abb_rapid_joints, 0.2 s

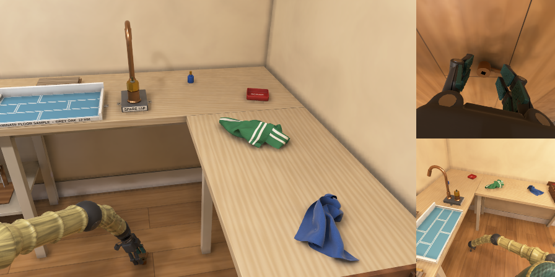R joints 66 -3 22 36 107 37 -60, 858 -128 53, 20 -27 -94, 90 42 7, 59. Torso joints 336. Base. Camera -148 -1034 1604, 76 39 -52, 47 -88 3
MoveAbsJ [66.4,-2.9,22.3,35.6,107.4,36.7,-60.4], vmax, fine, tool0;
g_MoveTo 59.2;
Set_torso [336.5];
Set_base [0.0,0.0,0.0];

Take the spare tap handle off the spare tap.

MoveAbsJ [63.5,-3.4,23.0,31.2,107.4,36.7,-62.3], vmax, fine, tool0;
